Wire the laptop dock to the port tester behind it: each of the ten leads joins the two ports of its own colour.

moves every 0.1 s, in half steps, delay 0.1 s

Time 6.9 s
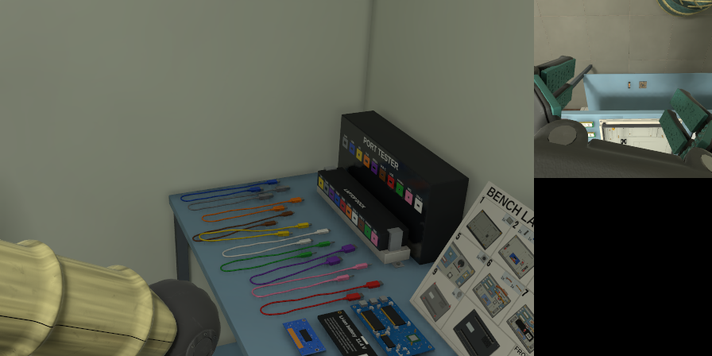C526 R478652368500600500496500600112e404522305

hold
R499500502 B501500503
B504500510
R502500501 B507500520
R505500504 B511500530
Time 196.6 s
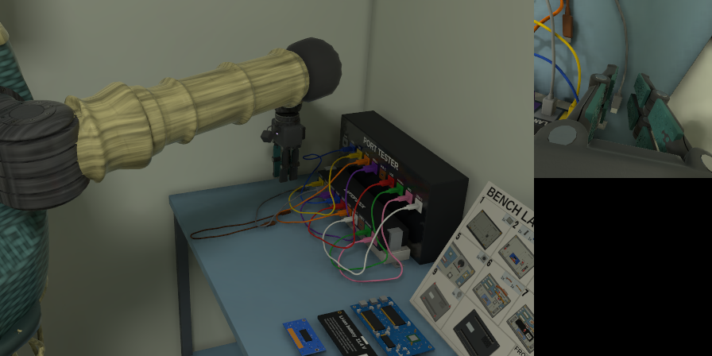C526 R519696652499600499458500591025e520589543

R531540516
R518528509
hold
R502502501
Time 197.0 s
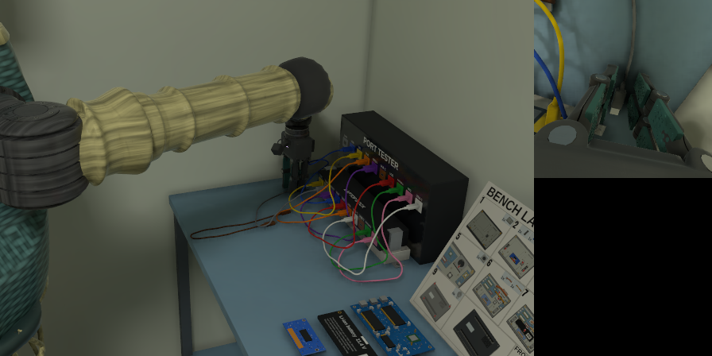C526 R525706655499600499458500591025e516599547

hold
hold
R500500500500500500475
hold
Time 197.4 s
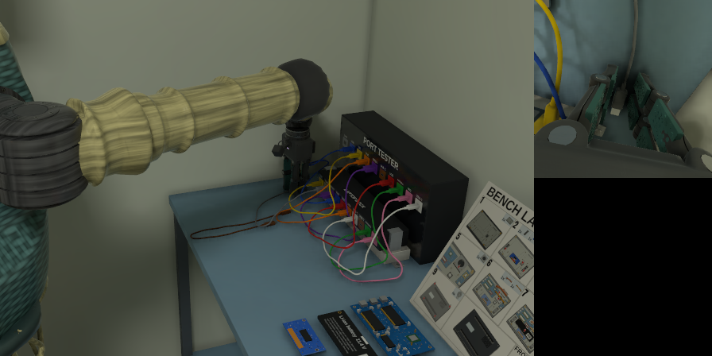C526 R526706655500600499458500591025e516599547

hold
hold
R498498499
R494488498
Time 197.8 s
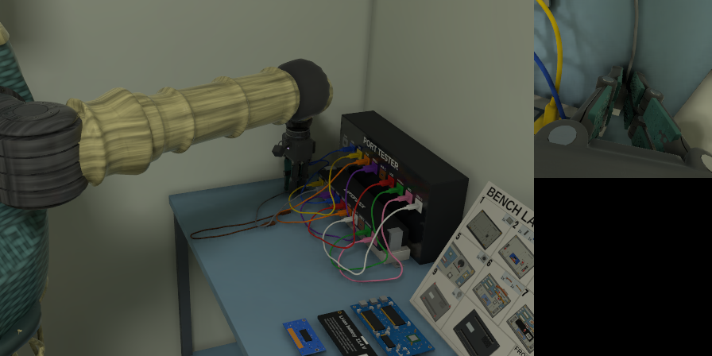C526 R526706655499600499458500591014e516599547

R486474495
R466458482
R449444471e521438476
R453420472
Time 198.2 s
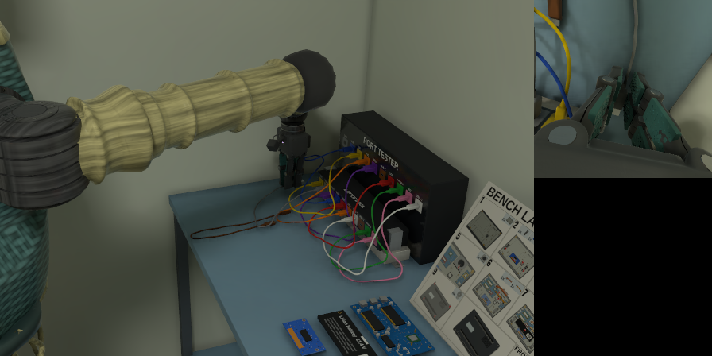C526 R521700653500600500458500591014e519594545

R467400480
R487388487
R504390495
R530410503499504502500
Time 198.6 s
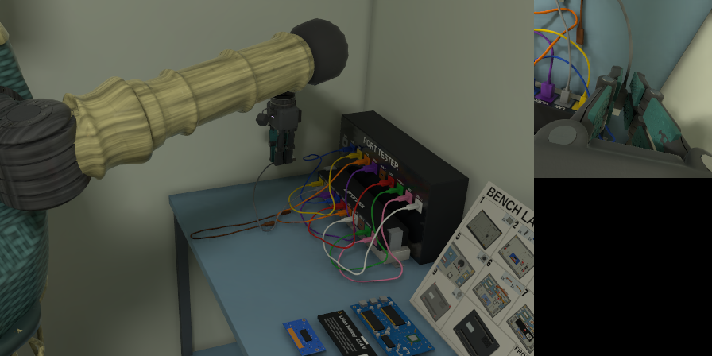C526 R515679649500600500458500591014e523578538

R554438511500506500500
R584474519500510500500
R605498525500512500500
R603516526500510500500
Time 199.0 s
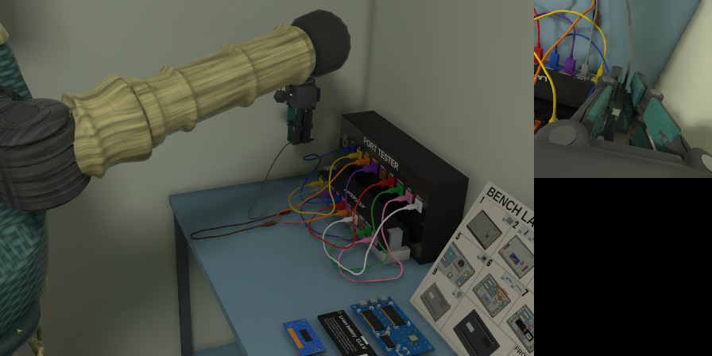C526 R530668651499600500463500593014e523574537

R586524526501506498500
R559524518500504497500
R531518512
R514508505
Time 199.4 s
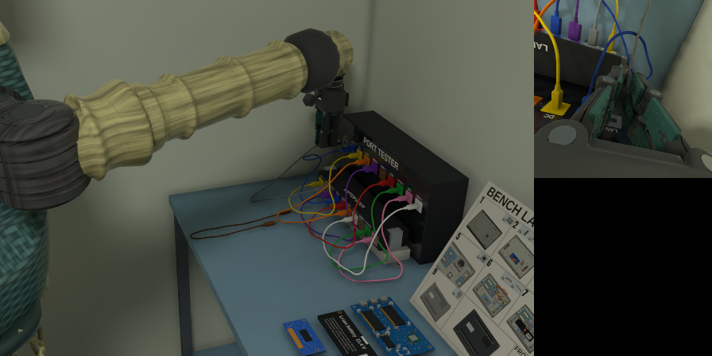C526 R546672656498600499467501594014e520584543

R503502502501500498500
hold
hold
R503500502
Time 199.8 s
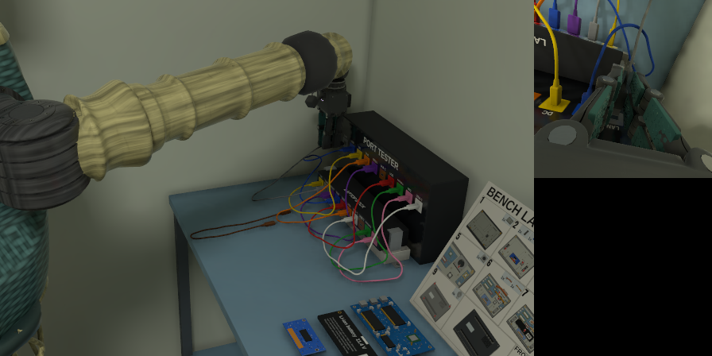C526 R547673656499600499467500594014e519585544

R510500503
R516500505
R520500507
R521498509
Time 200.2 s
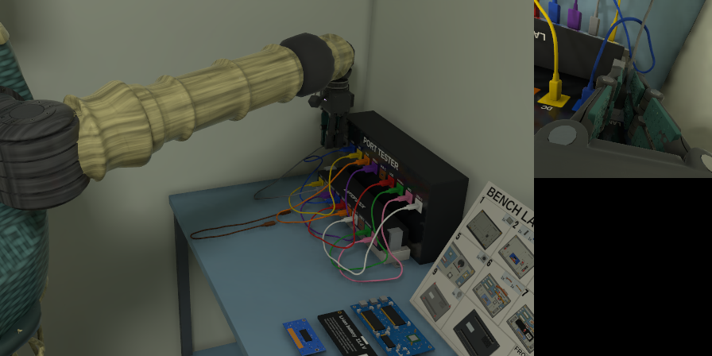C526 R550673657499600499467500594014e518586545

R522500507
R520500507
R515500507
R510500503
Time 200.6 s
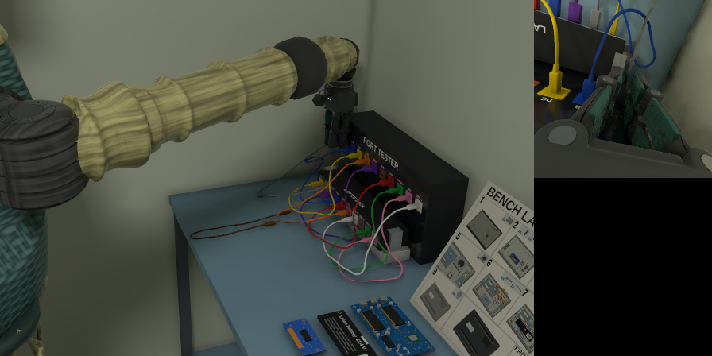C526 R552673658498600499467501594014e515589548

R504500501
R500500500
R498500499
hold
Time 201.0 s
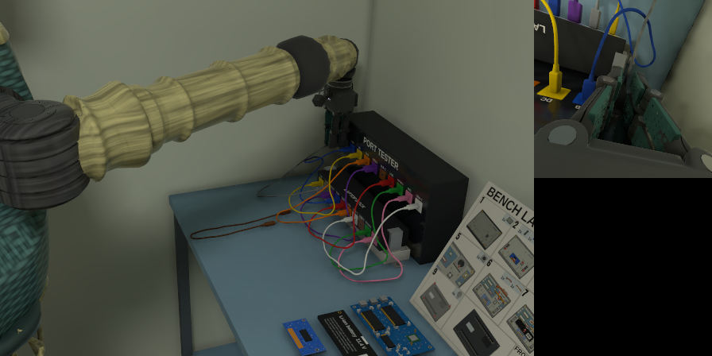C526 R552673658499600499467500594014e516588547

R498500499
hold
hold
R498500499500500500510
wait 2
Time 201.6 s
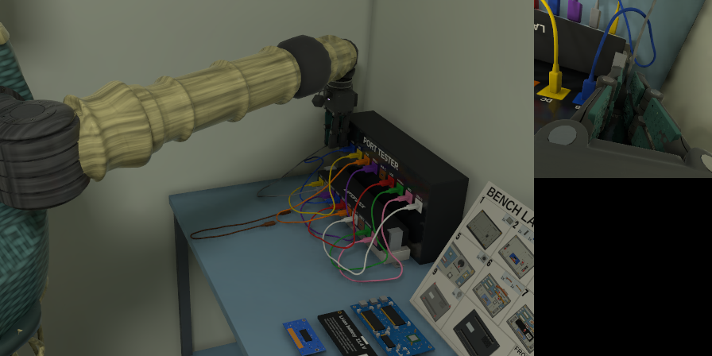C526 R552673658499600500467500594016e516588547

hold
R499490502
R499476502
R496462495
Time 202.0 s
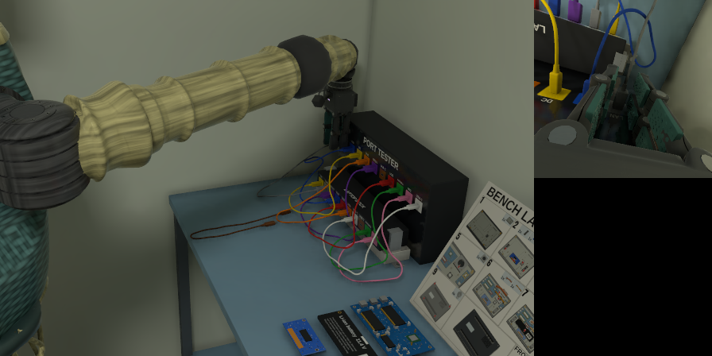C526 R552673658499600500467500594024e517587547

R489454484
R476464462
R460490434e552448426
R445508410e558446408
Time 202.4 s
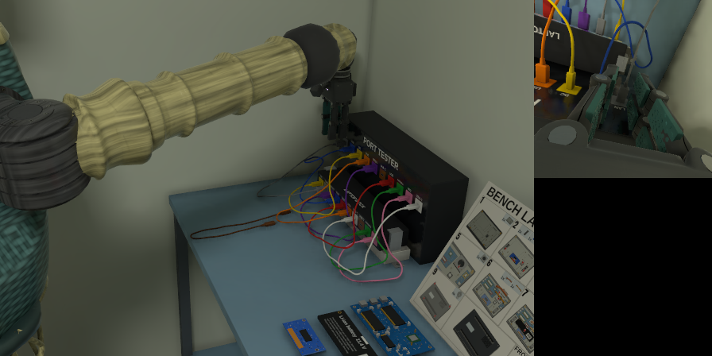C526 R549665654500600500467500594024e521580541

R435514395
R428516387
R426516386
R430516394
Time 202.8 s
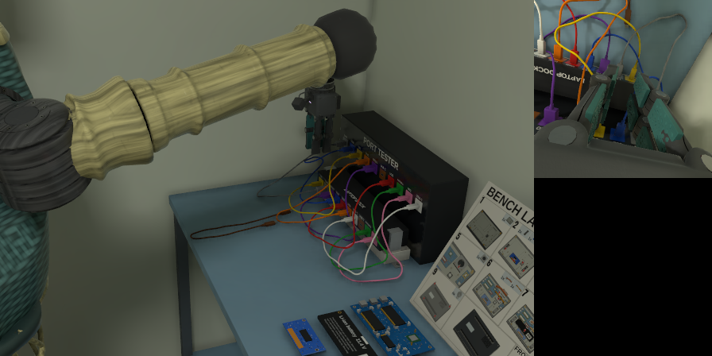C526 R536667633500600500467500594024e533569520

R435514400
R448514420
R465508448
R480506470
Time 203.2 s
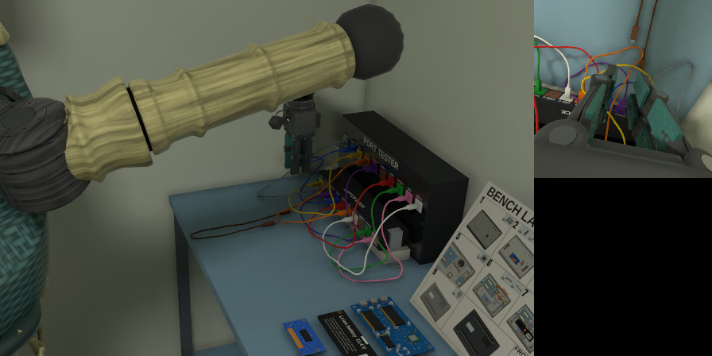C526 R522670612500600501467500594024e539564504

hold
hold
hold
R484500501500498500500
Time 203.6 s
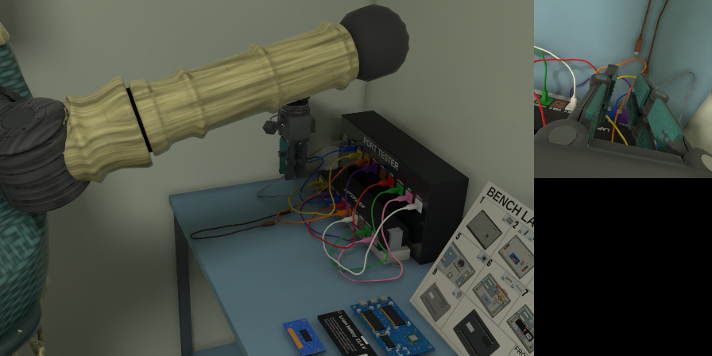C526 R520671609500600500467500594024e540564501

R467500500500496500500
R443506499500492500500
R427516500498490499500
R437546500498492499500
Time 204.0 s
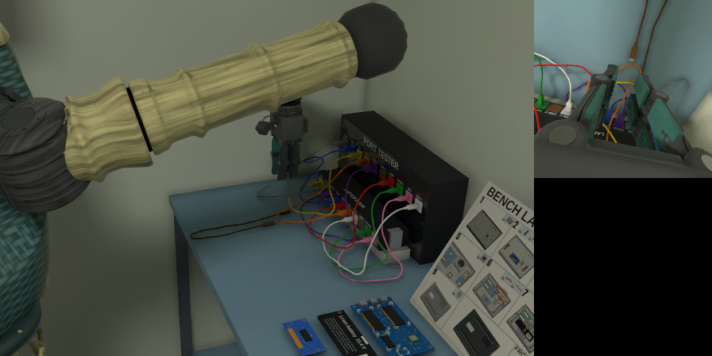C526 R513672609500600500464500593024e539563503

R457576500
R480604500500498503500
R496612499
R498600499
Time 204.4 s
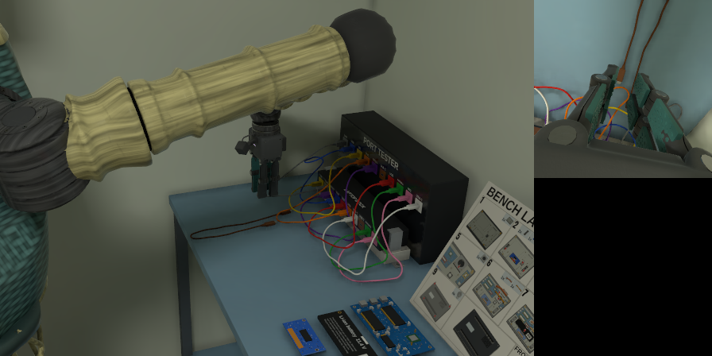C526 R504687609500600499460501592024e538569511

R497578500
R499552502
R498532499
R501514498
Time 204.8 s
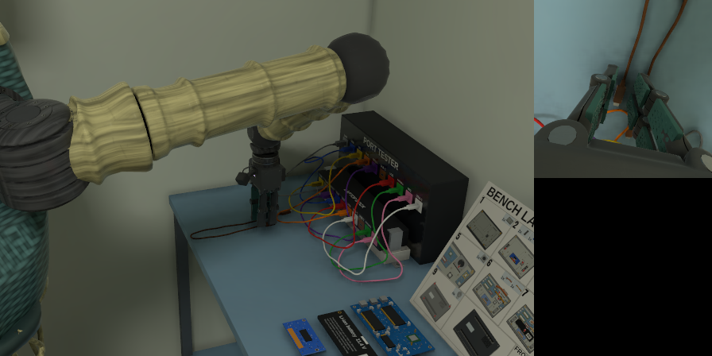C526 R503705609499600499460501592024e537579516

hold
hold
hold
R499500502500500500476
hold
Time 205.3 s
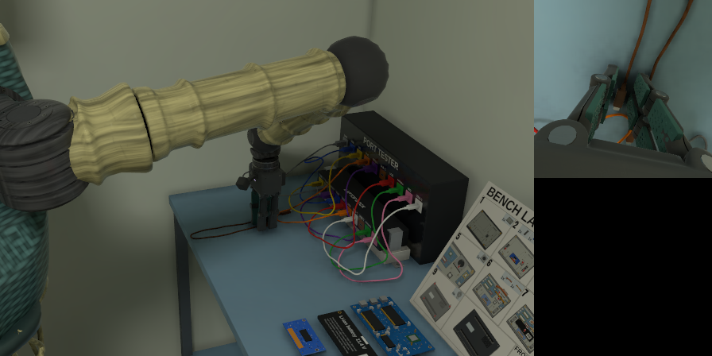C526 R504707608500600499460500592024e537580516

hold
hold
R498492499
R498482499
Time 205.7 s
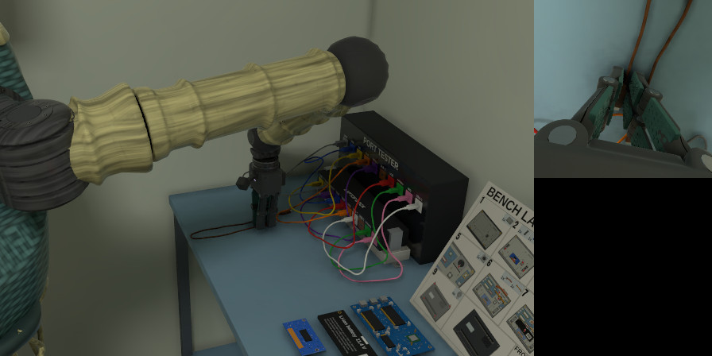C526 R504707609499600499460500592012e537580516

R501460498
R504436498
R516430489
R535444477498502499500
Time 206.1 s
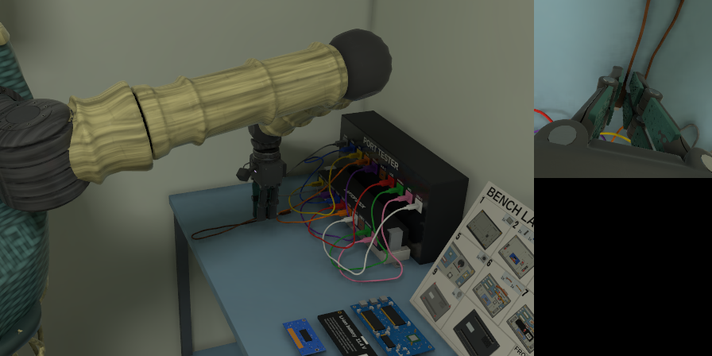C526 R504698608499600500460500592012e537575514

R559466462499504502500
R582488449499506502500
R595500439500506500500
R599502437500506500500
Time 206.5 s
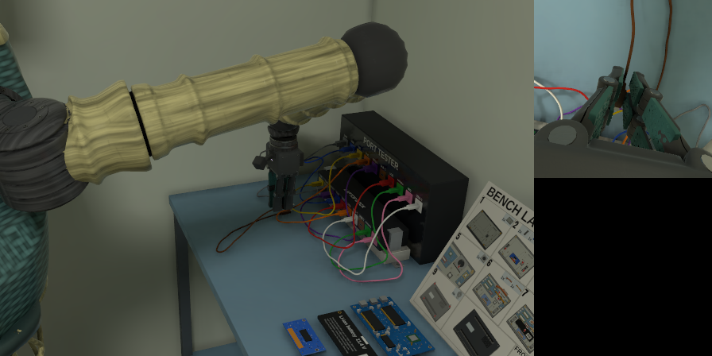C526 R516690601499600499462500593012e542571501

R596504440498506499500
R594508446498506499500
R585514464
R573524487
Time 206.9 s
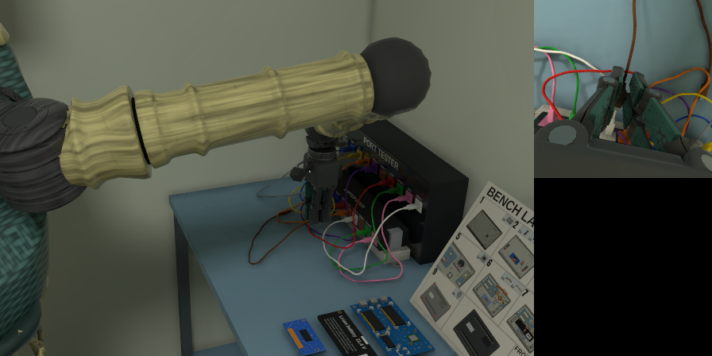C526 R537692587499600499467500594012e547573485

R555524507
R537512514
R520502510
R508498503
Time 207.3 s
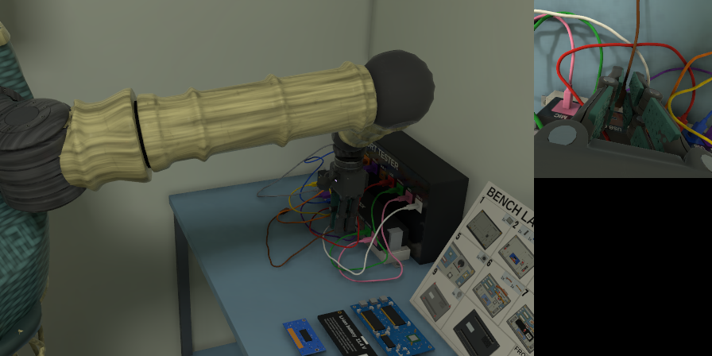C526 R550696587498600499467501594012e547577484

hold
hold
hold
hold
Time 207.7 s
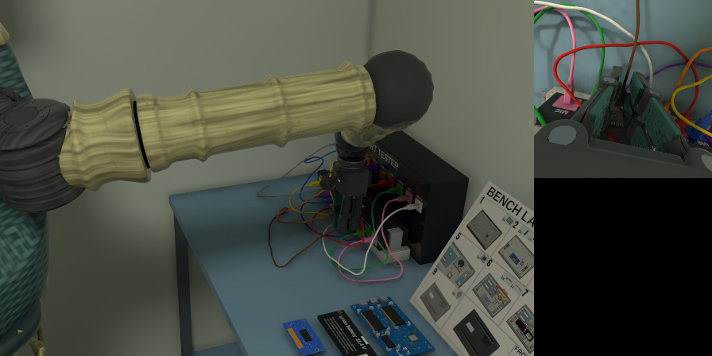C526 R551696587499600499467501594012e547577485

R497498500
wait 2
R503498502
R509498504
R514498505
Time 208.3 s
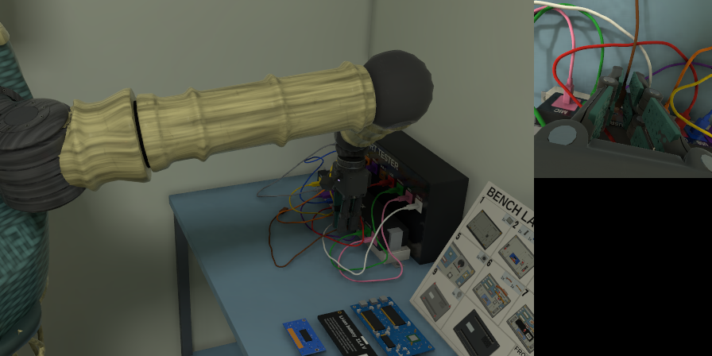C526 R551696587499600499467501594012e547577485

R515498507
R517500508
R520500507
R521500509
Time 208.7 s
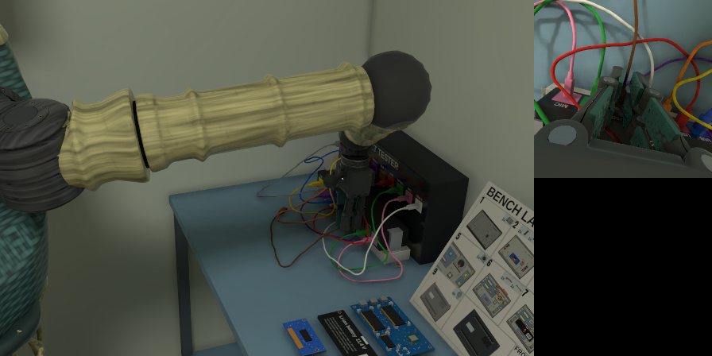C526 R553696588498600498467501594012e547578486

hold
R511500506
R503500502
R500500500
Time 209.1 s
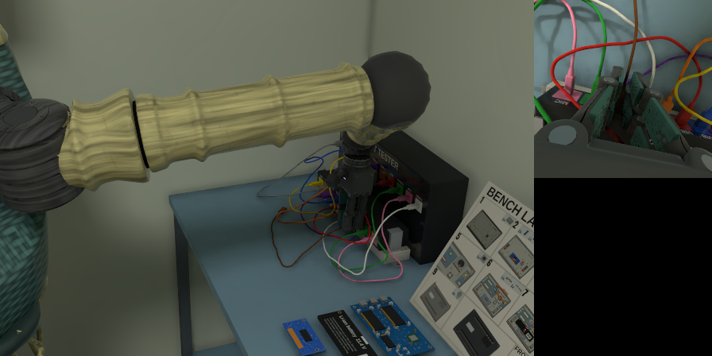C526 R554696588498600498467501594012e547578486

R497500500
R497500500501500498500
hold
hold
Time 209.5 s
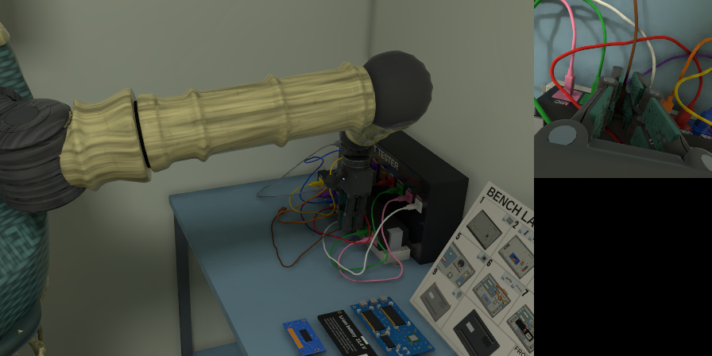C526 R554696588499600499467501594012e547577486

R497498500500500500510
R497498500500500500505
hold
hold
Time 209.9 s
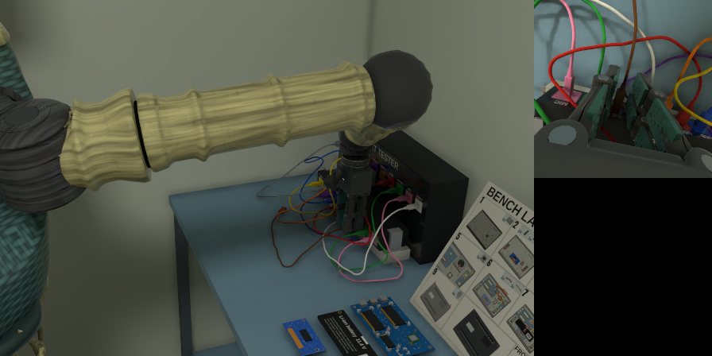C526 R554696588499600499467501595022e547577486

R500500500
hold
R500490500
R500476500
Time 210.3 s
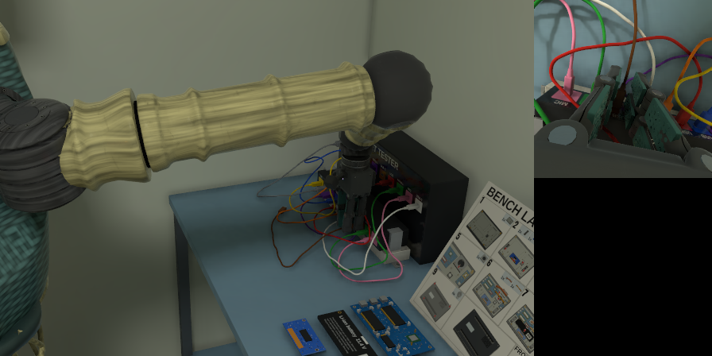C526 R554696588499600499467501594017e547577486

R486456505500498500500
R463440509500494500500
R439434524500488500500
R422436546498478499500
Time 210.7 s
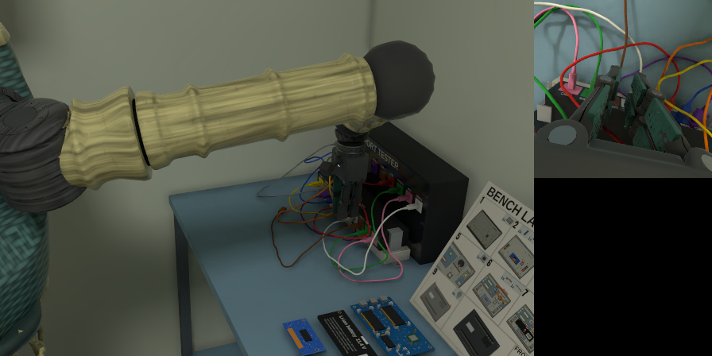C526 R549686590499600499464500593017e547573484

R415450571498470499500e482480559
R418466591500466500500
R427480595500466500500
R438482591500468500500
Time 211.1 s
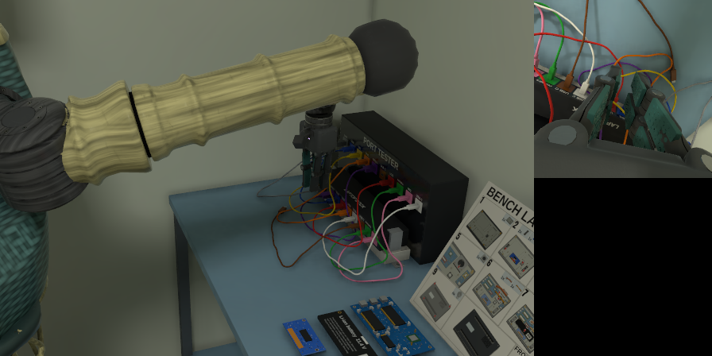C526 R532676606500600499444501583017e543568495

R450486572502474501500
R465490549502482501500
R481494525500490500500
hold
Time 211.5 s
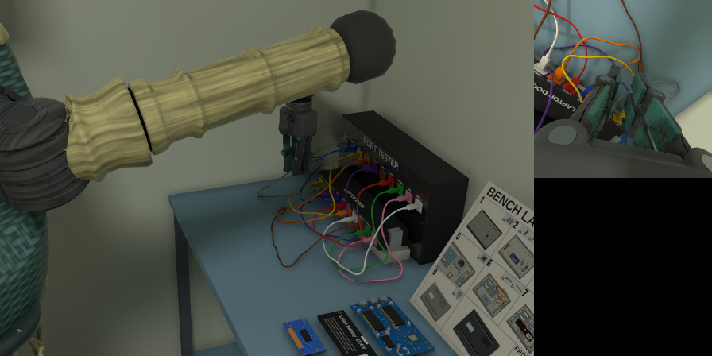C526 R523673620500600499431501572017e538568510

hold
hold
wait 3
R500500500
hold
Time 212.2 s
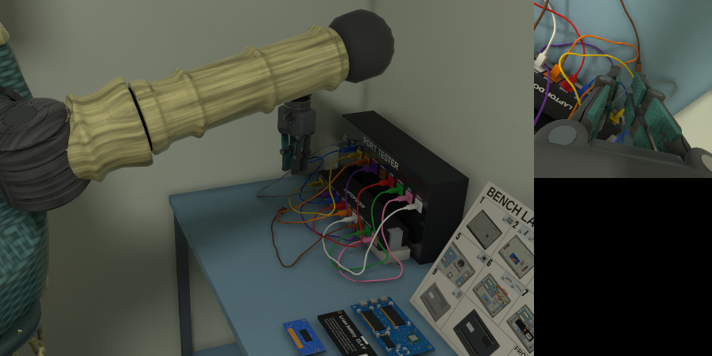C526 R522673620500600499430501572017e537568512

hold
R490510503500494500507
R478522506500488500500
R457544513500478500500
R443564519500468500500
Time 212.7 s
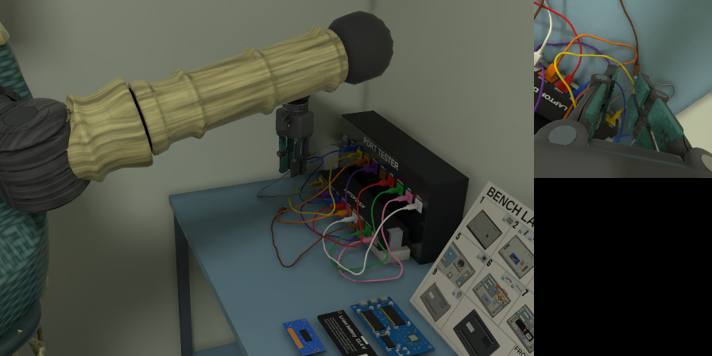C526 R520676621500600499427501569024e537569513

R440586522500466500500
R452594524502472501500
R473586515502484501500
R496570509
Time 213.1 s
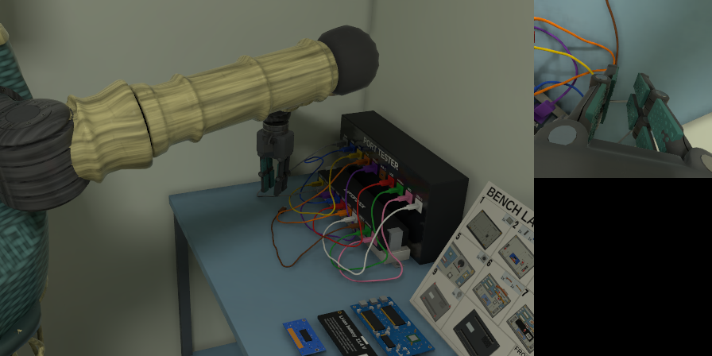C526 R509693625500600499414500550024e533579523

R510544503
R520524497501500498500
R526508492
R527504488
